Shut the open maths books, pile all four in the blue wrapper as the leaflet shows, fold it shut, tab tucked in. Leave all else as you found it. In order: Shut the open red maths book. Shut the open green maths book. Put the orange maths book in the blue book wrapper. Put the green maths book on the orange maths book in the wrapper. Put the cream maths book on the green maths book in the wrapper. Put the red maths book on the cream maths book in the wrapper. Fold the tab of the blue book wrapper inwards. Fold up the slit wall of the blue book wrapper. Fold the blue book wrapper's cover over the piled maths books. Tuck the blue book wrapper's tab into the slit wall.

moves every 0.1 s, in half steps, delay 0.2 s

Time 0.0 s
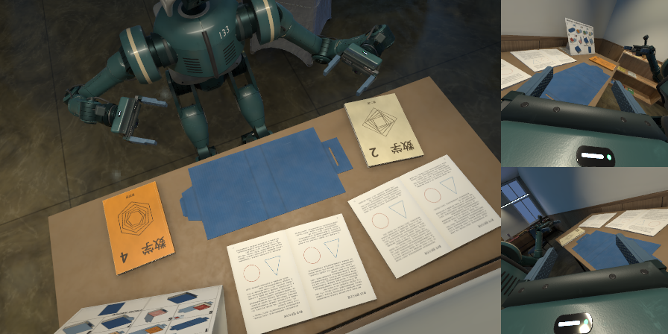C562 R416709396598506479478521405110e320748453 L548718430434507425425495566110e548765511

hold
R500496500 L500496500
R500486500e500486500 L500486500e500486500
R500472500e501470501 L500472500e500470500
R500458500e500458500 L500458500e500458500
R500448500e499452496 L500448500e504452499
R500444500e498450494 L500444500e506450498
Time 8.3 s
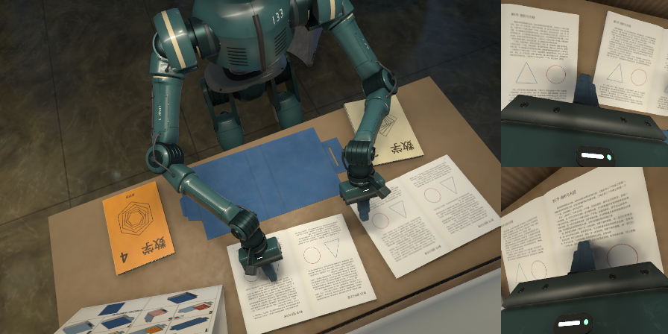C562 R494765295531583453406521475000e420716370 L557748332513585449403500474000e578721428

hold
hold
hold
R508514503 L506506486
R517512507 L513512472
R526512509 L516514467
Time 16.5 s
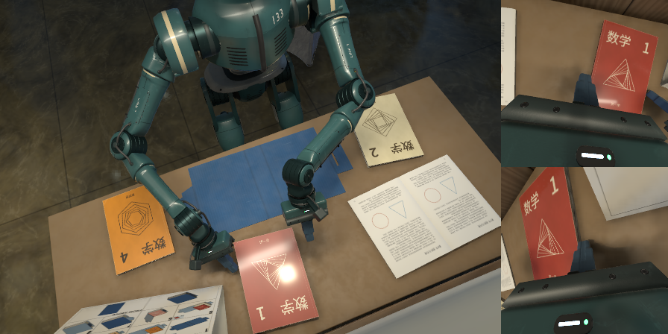C562 R465766302548577458412543477000e390718383 L517743318513585449403500475000e555705406

hold
R499500501
hold
R500496500 L501496501
R507480502 L507480505
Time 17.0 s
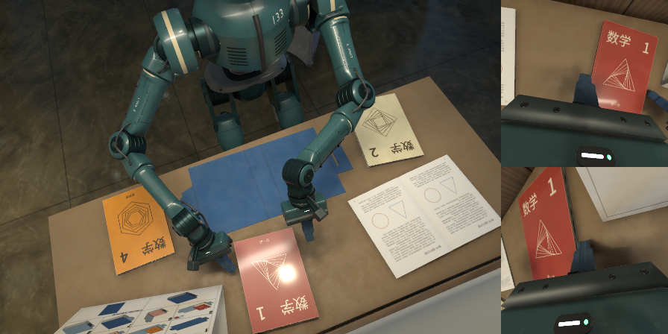C562 R463766302548577458412543477000e390718383 L517743318513585449403500475000e555705406

R515460508500500503500 L519464510
R537454518498498504500 L544464525500498500500
R559460527498496504500 L569476538500496500500
R576472537498496504500 L588492548500496500500
R580480539498496504500 L596504554500496500500
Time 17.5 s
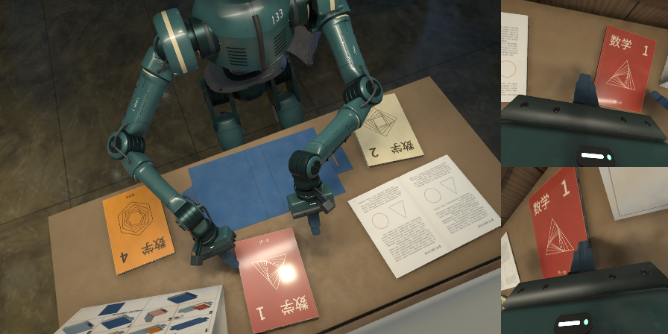C562 R473757306547577458412540475000e391716381 L528736324514585448403500474000e564704409

R583488542498496507500 L596510557501494499500
R583490539498494507500 L596512554501494499500
R583490539497494505500 L596514554
R581490540498496504500 L597514555501496501500
R583490542500496506500 L597512555501494501500
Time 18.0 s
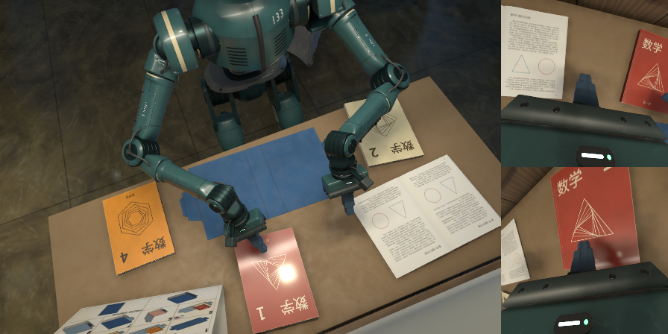C562 R492754315545579458411535471000e403720377 L550738336516584449404501470000e585708424

R581490540498496507500e565502482 L596512554500494500500
R583492539497496505500 L596512554500496500500
R583490539497496505500 L596514557500496500500
R581490540500494506500 L597512555500494500500
R581490540498494507500 L597512555500494500500
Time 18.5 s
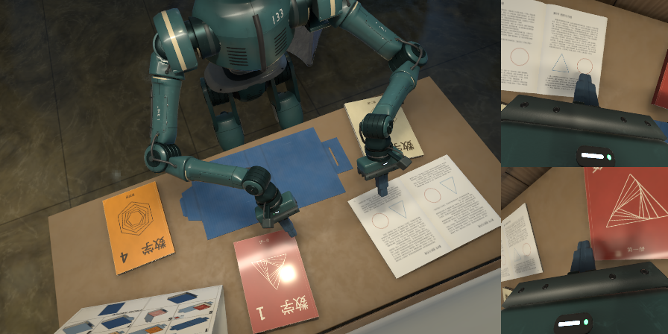C562 R516751327542581459410530467000e420721373 L578742352518585450406500466000e600708445

R581492540497496505500 L597512555501496499500
R583490539497496505500 L597512555501496499500
R581490540498496504500 L596510554500494500500
R580490539498496504500 L596512554
R573490537498496504500 L588512550500496500500
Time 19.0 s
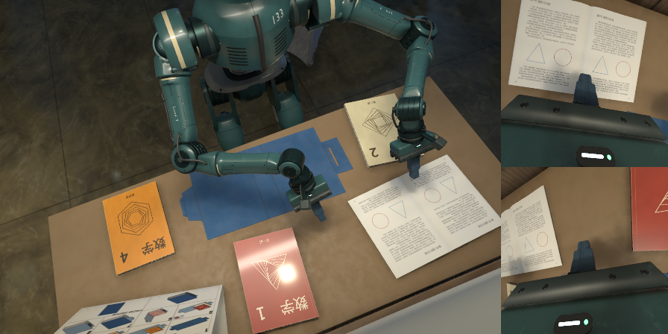C562 R537749337540582459411525463000e441720373 L604745366521585451408500462000e608703465

R566490532498496504500e564474502 L578508546500496500500
R552494526498496504500e547466496 L560506535500496500500
R537494518 L544506525
R519498510 L525504513
hold
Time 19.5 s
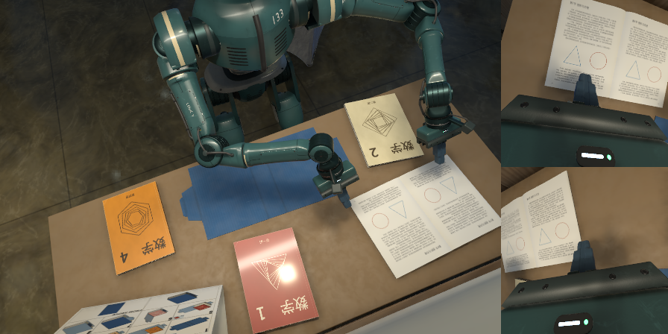C562 R550747344538583459411521460000e455714374 L619747375522585452409500459000e611697477

hold
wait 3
L499500501
hold
hold
hold
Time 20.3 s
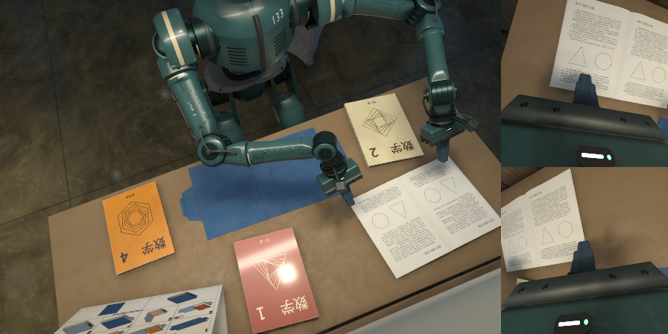C562 R551747344538583459411521460000e456714374 L620747375522585452409500459000e611697478

B500502500
B501507500
B502515500
R503500500 B504523500
B505529499
B506532499
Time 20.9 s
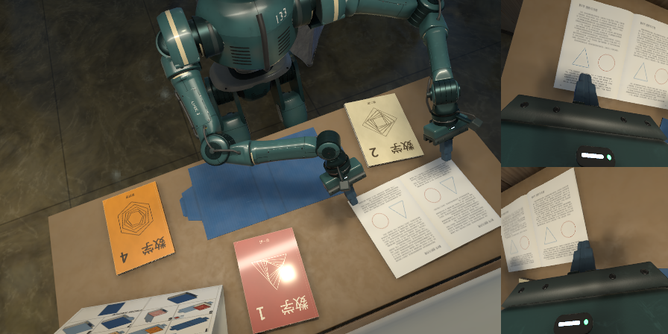C562 R556747345538583459411521460000e461714375 L625747377522585452409500459000e616697479

B506533499
B506532500
B505528500
B504522500
B503514499
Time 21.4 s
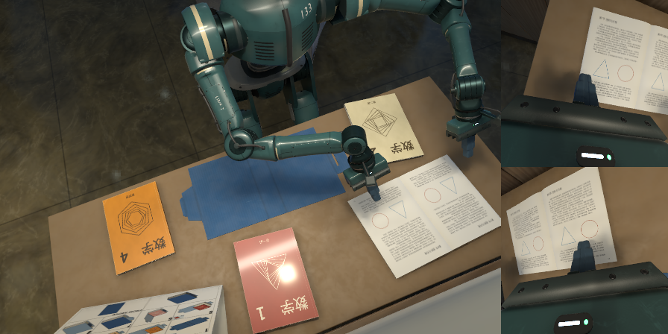C562 R574747348538583459411521460000e478714378 L643747379522585452409500459000e633697481

hold
hold
hold
hold
hold
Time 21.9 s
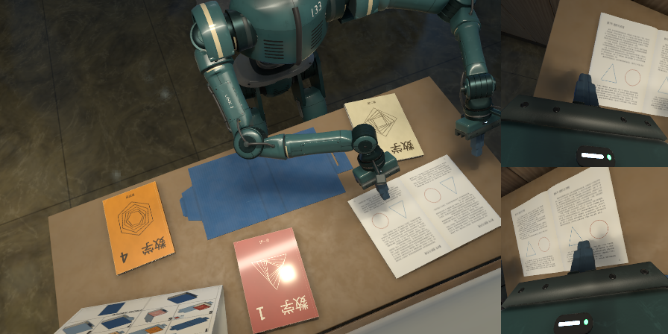C562 R576747348538583459411521460000e481714379 L645747379522585451409500460000e636697482

R526530493 L505538490
R549560489e546488515 L510572481500502500500
R553570487499498501500e554486519 L511586479
R540556488499498501500e543486518 L508568485
R523544496e529490512 L502548490
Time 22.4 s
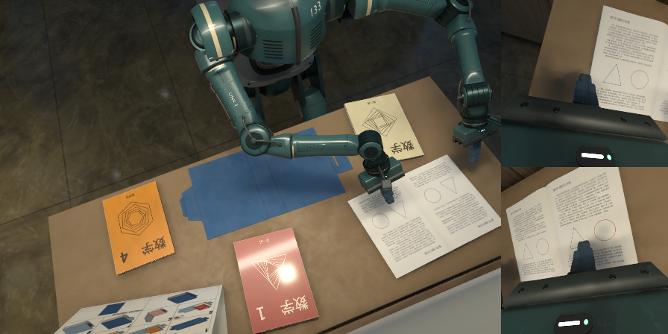C562 R583757346538583459411521460000e488712381 L647759376521585452408500460000e635702478

R511534498 L502534496
R503524497 L501524499
R500516500 L500514500
R500512500 L500510500
R501512501 L500508500
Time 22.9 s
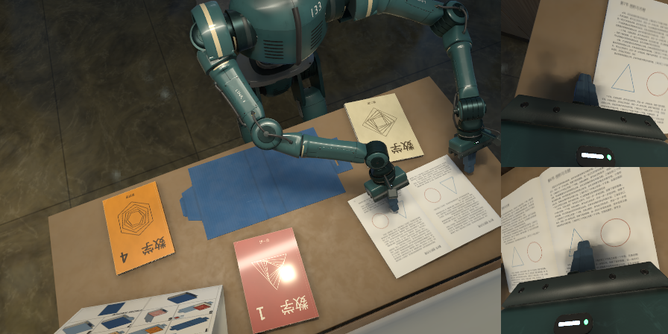C562 R587765345538583459411520459000e493711384 L647767375521585451408500460000e633706476

L500506500
hold
hold
R500516500 L495504497
R500522500 L489502494
L482502492
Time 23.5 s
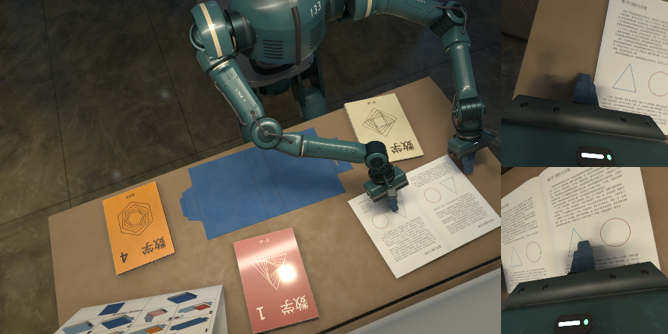C562 R587765346538582458411520459000e493712384 L647768375522585451408500460000e633706476

L484502491
L492502494
hold
L492502494
hold
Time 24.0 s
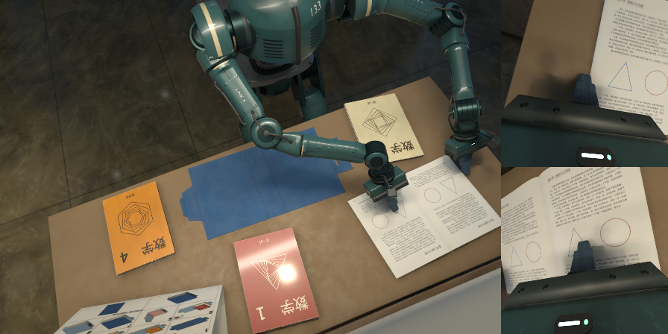C562 R587765346538582458411520459000e493712384 L645768375522585452409501460000e633707475

hold
L492496494
L491488492
L488472492
L486458491
L481444488497502505500
L475434487497502508500
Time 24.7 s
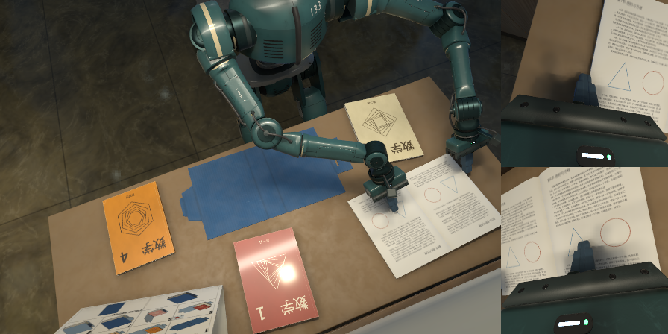C562 R586765345538582458411520459000e493712384 L644761374523585452409502460000e633705475

L466424482495502515500
L456420478490502522500
L445422471486504529500
L437428468484504533500
R504522502 L430438466485502535500
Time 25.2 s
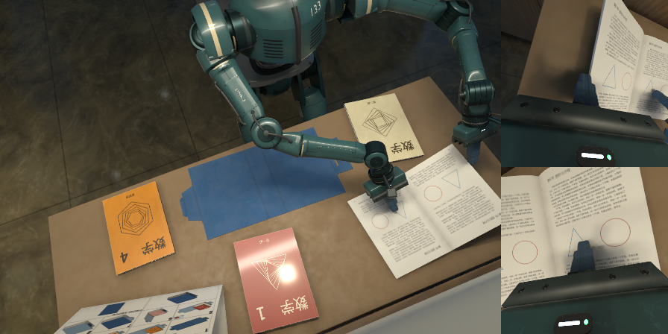C562 R586765345538582458411520459000e493712384 L637740371510583446409485460000e635700476

L424448463487502536500
L423460462487502536500
R503520500 L426472465487502533500
R501506501 L435480467488502529500
R500490500504500499500 L445478474490502525500
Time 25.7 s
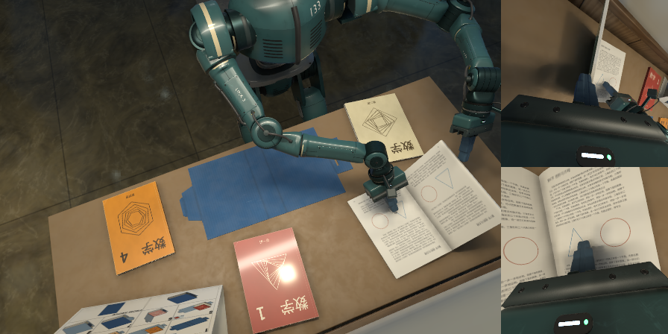C562 R586765345538582458411520459000e493712384 L620728364488577437417458464000e635700472

R489468497508500491500 L449484476490500519500e495506486
R478450490510500481500 L449486479492500515500
R474444489511500474500 L450490477
R485444495513500470500 L450496477
R496444504513500470500 L450498477
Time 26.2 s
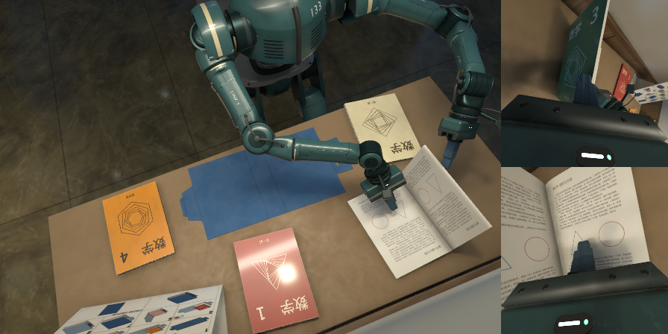C562 R583755344549579464415535461000e483712379 L605724357476570432425443468000e633703467

R502446509514500471500 L452500479
R511448512516500470500 L454502479
R516448512515500468500 L457502482
R518450514513500470500 L460494482
R515454514513500472500 L465486488
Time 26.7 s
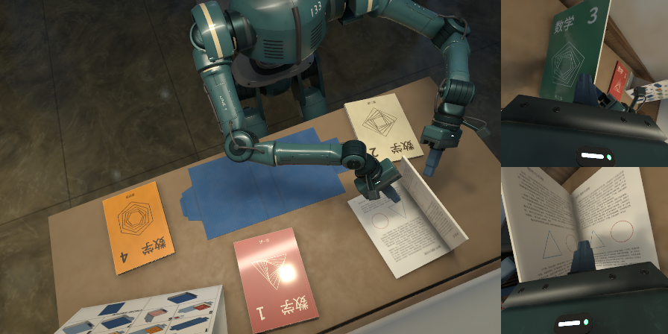C562 R584742346568568472427559467000e474714376 L594724352476570432425443468000e630706459

R496476504508500482500 L487486509502500496500
R471504488502500496500 L511490533505500490500
R450526477497500508500 L529498554508500482500
R438536472492500515500 L536506564511500477500
R435548472490498519500 L536522562513500470500
